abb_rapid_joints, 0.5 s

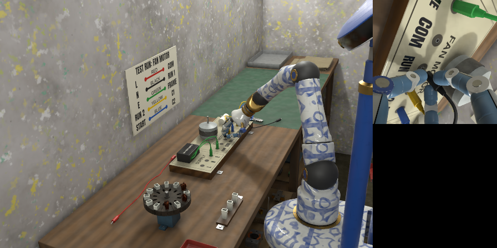R joints 61 26 16 103 48 33 -83, 526 -332 70, 65 3 -76, 76 -4 65, 12, tips 0 -20 146, 11 0 143, -11 0 143. Torso joints 404. Base. Camera -85 1209 866, 42 -81 -41, -90 -44 -6
MoveAbsJ [60.7,26.1,15.6,103.1,47.5,33.0,-83.2], vmax, fine, tool0;
g_MoveTo 12.3;
Set_thumb [0.0,-20.2,146.5];
Set_index [10.9,0.2,143.1];
Set_middle [-11.3,-0.1,143.4];
Set_torso [404.1];
Set_base [0.0,0.0,0.0];

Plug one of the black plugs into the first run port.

MoveAbsJ [61.2,26.6,16.2,103.8,48.3,32.1,-84.5], vmax, fine, tool0;
g_MoveTo 0.2;
Set_thumb [0.0,-20.7,146.2];
Set_index [-7.7,-1.6,133.3];
Set_middle [7.4,-1.9,133.8];
Set_base [0.0,0.1,0.0];
